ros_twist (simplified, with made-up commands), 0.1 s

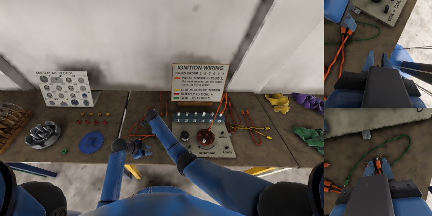R 507 20 39, 0 -18 -98, -100 -1 0, 26. L 368 82 79, 17 -56 -81, -96 -29 0, 25. Base. Head 0 52. Camera 105 0 850, 62 0 -79, 0 -100 0

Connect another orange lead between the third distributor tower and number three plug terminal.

right_twist: {linear: {x: -0.004, y: -0.007, z: -0.078}, angular: {x: -0.01, y: 0.01, z: 0.04}}
right_gripper: {position: 0.022}
left_twist: {linear: {x: 0.000, y: 0.000, z: 0.000}, angular: {x: 0.00, y: 0.00, z: 0.00}}
left_gripper: {position: 0.025}
cmd_vel: {linear: {x: 0.000, y: 0.000}, angular: {z: 0.00}}
head: {pan: 0.00, tilt: 0.00}
